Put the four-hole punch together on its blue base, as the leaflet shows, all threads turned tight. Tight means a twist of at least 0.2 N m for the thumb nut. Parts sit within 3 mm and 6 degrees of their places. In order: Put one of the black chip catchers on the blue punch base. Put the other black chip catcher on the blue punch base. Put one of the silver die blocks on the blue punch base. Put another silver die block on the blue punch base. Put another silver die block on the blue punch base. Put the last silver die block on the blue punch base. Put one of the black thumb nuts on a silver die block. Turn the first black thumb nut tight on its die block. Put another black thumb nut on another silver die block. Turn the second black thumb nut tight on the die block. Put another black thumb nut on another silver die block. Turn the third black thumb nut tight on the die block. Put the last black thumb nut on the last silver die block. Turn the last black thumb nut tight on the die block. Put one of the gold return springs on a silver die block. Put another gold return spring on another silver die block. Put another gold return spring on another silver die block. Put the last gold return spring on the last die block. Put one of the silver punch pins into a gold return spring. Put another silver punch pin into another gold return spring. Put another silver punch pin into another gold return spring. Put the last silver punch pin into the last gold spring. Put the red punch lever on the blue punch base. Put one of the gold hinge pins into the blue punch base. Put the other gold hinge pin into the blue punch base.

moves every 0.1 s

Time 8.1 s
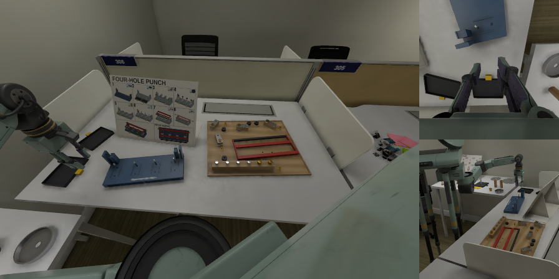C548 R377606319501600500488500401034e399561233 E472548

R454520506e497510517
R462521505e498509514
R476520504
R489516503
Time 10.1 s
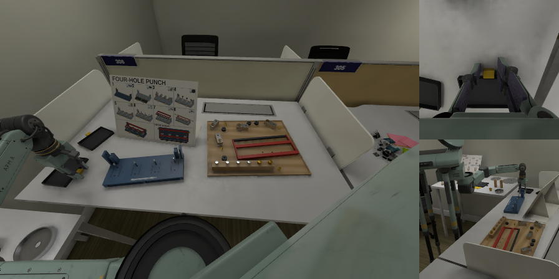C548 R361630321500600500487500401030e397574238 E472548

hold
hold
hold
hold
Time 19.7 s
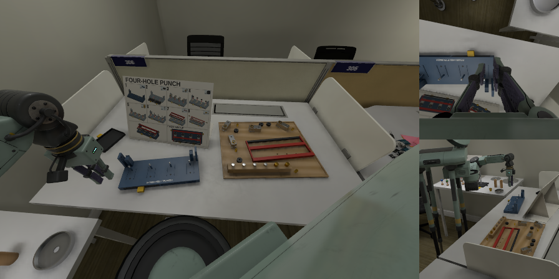C548 R414600299500600500400500491016e406555211 E472548

B508511500
hold
hold
hold
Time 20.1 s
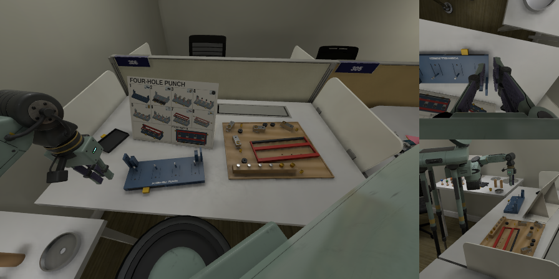C548 R414599299500600500400500491016e405555211 E472548

hold
hold
hold
R495501506500503500500
R489503511500507500500
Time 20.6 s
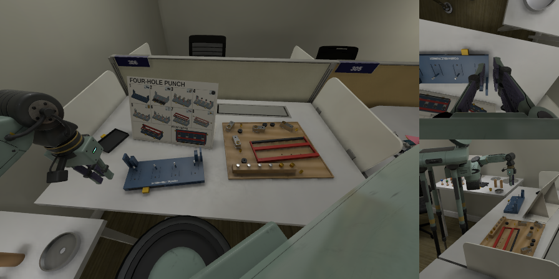C548 R413599300500600500400500492016e405555212 E472548

R488504514500512500500
R489503512500517500500e495505512
R489502512500519500500e498495511
R488503513500519500500e499491510
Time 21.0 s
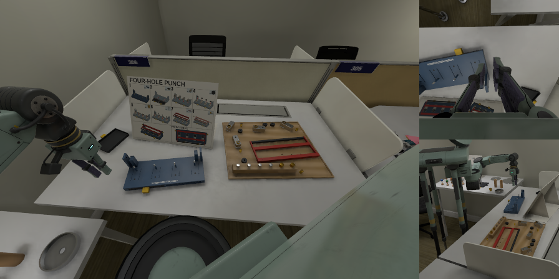C548 R408601305501600499401501514016e403556217 E472548

R486503515500519501500e497496512
R485504516501520501500e495504515
R485504516501519500500e495506515
R485504516500519500500
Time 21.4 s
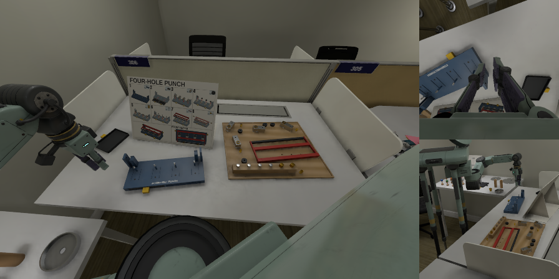C548 R403602312500600500409500540016e402556223 E472548

R485504516500519501500
R485504517500520501500
R485504517501520500500
R485504517501519500500e497504515
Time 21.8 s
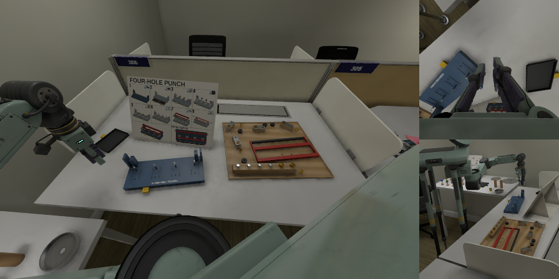C548 R396604319500600500423501564016e399560230 E472548

R485504516500519501500
R485504516500520501500
R485504516500519500500
R485504517500519500500
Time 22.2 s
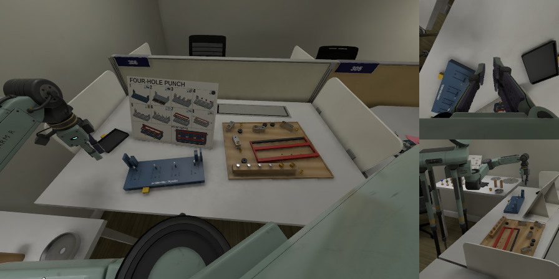C548 R390606325501600500443501582016e399561237 E472548

R485504517501519501500
R485504517501520501500
R484504516500520501500e500501517
R485504516500519500500e501499517
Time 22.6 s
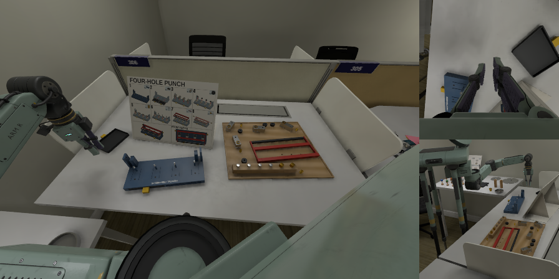C548 R384607332500600500469500595016e398563245 E472548

R485504517500519500500
R485504517501519501500
R485504516501519501500
R485504516500520501500
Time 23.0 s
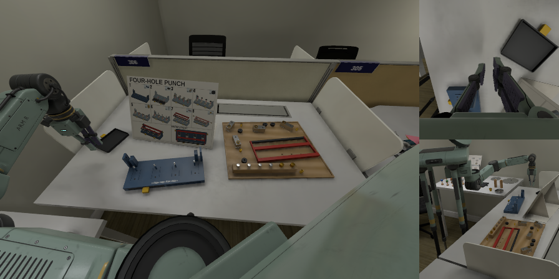C548 R378609339500600500496500600016e399564253 E472548

R486504516500519500500
R486504516500519500500
R487505514501519501500e503499515
R489505513501519501500
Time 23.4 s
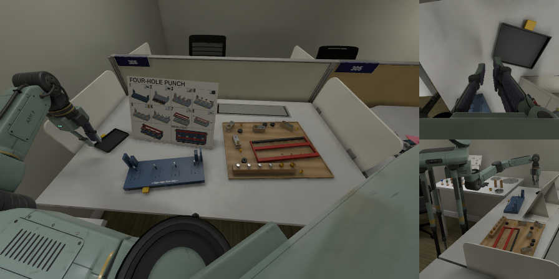C548 R372611346501600500523500597016e400565261 E472548

R489507512500517501500
R489510512500514500500
R491513509500508500500
R495514505
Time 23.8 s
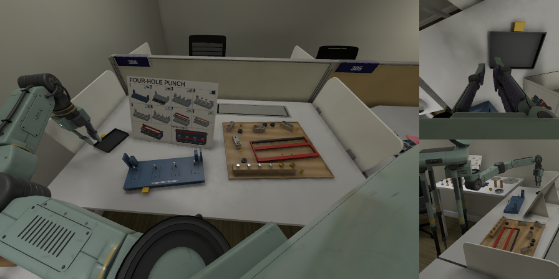C548 R368614350501600500542500591016e402567268 E472548

R498510503
R499505501
hold
hold
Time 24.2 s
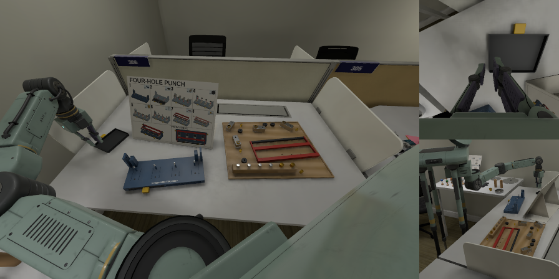C548 R367617351500600500542500591016e402568269 E472548

hold
R500510500
R500520500501500501500
R500527500
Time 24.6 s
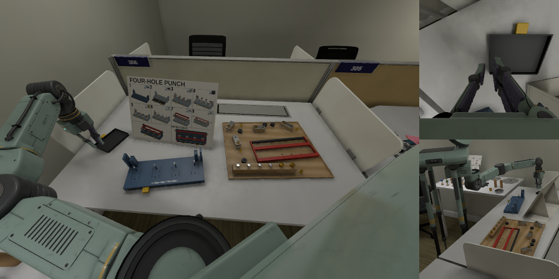C548 R367621351500600500542500591016e401570268 E472548

R500526500e498510496
R500519500
R500512500
R500506500
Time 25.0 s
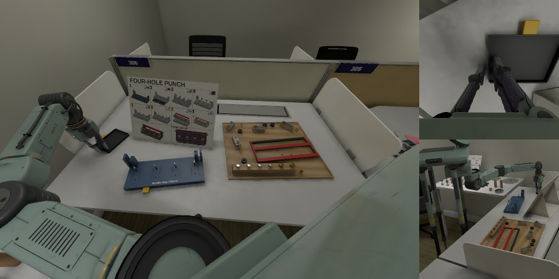C548 R367630351499600500542500591016e401575267 E472548

hold
hold
R500499500500500500484
R500500500
hold
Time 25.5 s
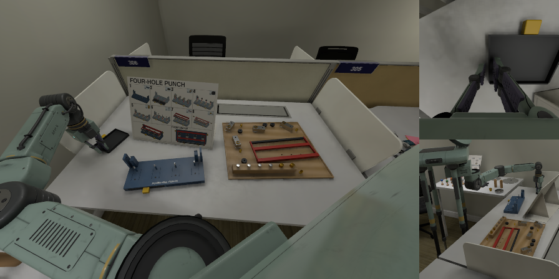C548 R367630351499600501542500591013e401575267 E472548

hold
hold
hold
hold
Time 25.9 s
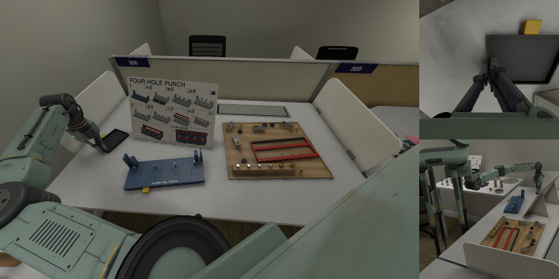C548 R367630351499600501542500591002e401575267 E472548

hold
hold
hold
R508497493500496500500
R516494486500492500500
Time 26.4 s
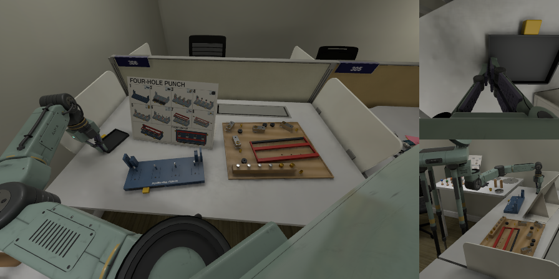C548 R368630350499600500540500591002e400575265 E472548

R524495479500489500500
R528497476500488499500e494501469
R530500476500488499500e496500468
R527500478500489499500e497500474
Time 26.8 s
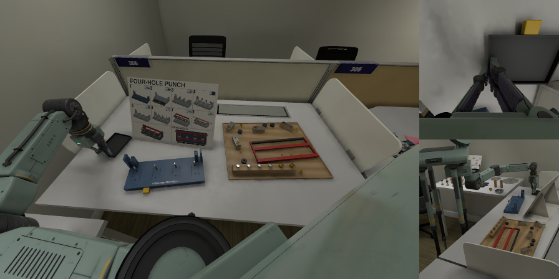C548 R379628341499600501525499597002e398575252 E472548

R519504484499492499500e499502481
R510504491500495499510
R504506496
R501501500500499499500
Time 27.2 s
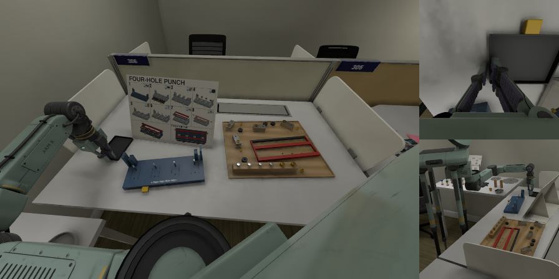C548 R384628336499600501517499599012e397574246 E472548

hold
hold
hold
hold
R499488500e500489502
